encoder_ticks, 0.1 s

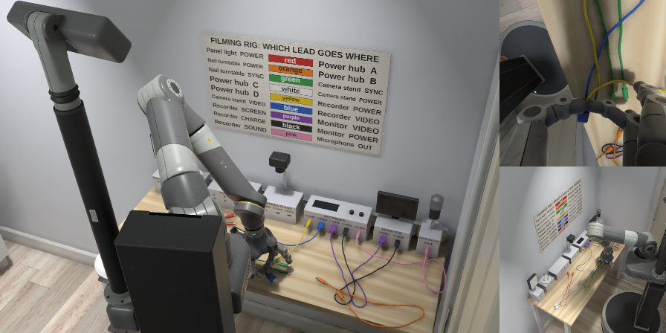R joints -31 62 -41 143 -55 -39 110, 325 -99 48, -2 -9 -100, 85 -52 3, 0, tips 0 -7 157, 30 97 175, 0 14 158, -30 95 176. Torso joints 858. Base. Camera -809 -318 1312, 79 17 -59, 16 -99 -6
1700,2751,1585,3675,1423,1607,3297,0,0,-7,157,30,97,175,0,14,158,-30,95,176,858,0,0,2048

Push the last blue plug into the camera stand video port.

1707,2770,1597,3665,1446,1602,3285,0,0,0,153,30,95,176,0,2,152,-30,94,177,858,0,0,2048
